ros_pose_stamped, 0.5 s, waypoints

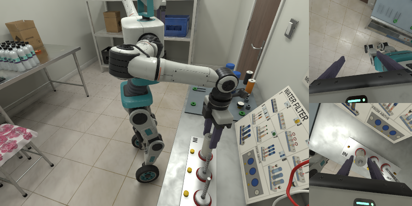R 202 -601 139, 0 0 -100, -11 -99 0, 56. L 224 298 377, 0 0 -100, 0 -100 0, 128. Base. Camera -80 -976 633, 15 79 -59, 98 -20 -3
right_pose: {position: {x: 0.2022, y: -0.6006, z: 0.1391}, orientation: {x: 0.998, y: -0.055, z: 0.000, w: 0.001}}
right_gripper: {position: 0.0557}
left_pose: {position: {x: 0.2236, y: 0.2981, z: 0.3767}, orientation: {x: 1.000, y: 0.000, z: 0.000, w: 0.000}}
left_gripper: {position: 0.1280}
base: {forward: 0.0000, left: 0.0000, turn_left: 0.000}

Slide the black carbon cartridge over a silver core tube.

right_pose: {position: {x: 0.2506, y: -0.5616, z: 0.2049}, orientation: {x: 0.998, y: -0.060, z: 0.009, w: 0.001}}
right_gripper: {position: 0.0597}
left_pose: {position: {x: 0.2235, y: 0.2983, z: 0.3767}, orientation: {x: 1.000, y: 0.000, z: 0.000, w: 0.000}}
